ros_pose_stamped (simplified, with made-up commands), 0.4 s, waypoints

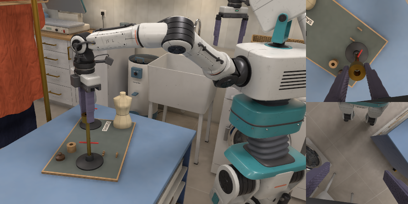R 372 15 397, 0 0 -100, 0 100 0, 128. L 117 724 209, 0 0 -100, -94 -34 0, 36. Base. Camera -725 795 662, 85 -32 -42, -32 -94 6
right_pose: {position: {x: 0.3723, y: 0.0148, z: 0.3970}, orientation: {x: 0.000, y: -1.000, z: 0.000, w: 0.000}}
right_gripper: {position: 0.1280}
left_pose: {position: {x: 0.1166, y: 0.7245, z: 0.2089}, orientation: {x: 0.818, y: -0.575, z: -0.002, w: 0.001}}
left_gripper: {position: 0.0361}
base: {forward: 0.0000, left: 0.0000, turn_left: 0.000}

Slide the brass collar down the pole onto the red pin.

right_pose: {position: {x: 0.3723, y: 0.0145, z: 0.3970}, orientation: {x: 0.000, y: -1.000, z: 0.000, w: 0.000}}
left_pose: {position: {x: 0.1173, y: 0.7237, z: 0.1669}, orientation: {x: 0.816, y: -0.579, z: 0.000, w: -0.001}}
left_gripper: {position: 0.0259}
base: {forward: -0.0001, left: 0.0000, turn_left: 0.000}
